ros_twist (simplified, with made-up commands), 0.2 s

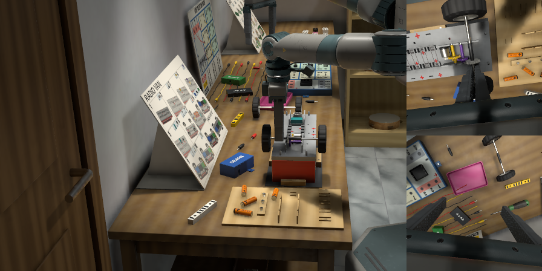R 489 -464 268, 0 0 -100, 82 58 0, 128. L 619 201 131, 0 0 -100, 35 94 0, 5. Base. Camera 1076 1739 760, -14 -92 -36, -98 18 -6

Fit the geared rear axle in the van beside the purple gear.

right_twist: {linear: {x: 0.000, y: 0.000, z: 0.000}, angular: {x: 0.00, y: 0.00, z: 0.00}}
right_gripper: {position: 0.128}
left_twist: {linear: {x: 0.000, y: -0.003, z: -0.021}, angular: {x: 0.00, y: 0.00, z: 0.00}}
left_gripper: {position: 0.000}
cmd_vel: {linear: {x: 0.000, y: 0.000}, angular: {z: 0.00}}
